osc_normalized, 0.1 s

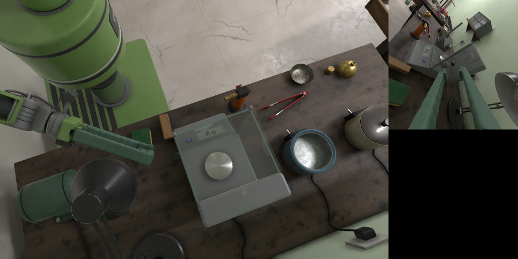R 176 -503 214, 77 -55 -32, 0 -50 87, 40. Camera 268 -670 860, 9 27 -96, 94 -34 -1

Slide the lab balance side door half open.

[0.014, -0.008, -0.003, 0.000, 0.000, 0.000, 0.43]
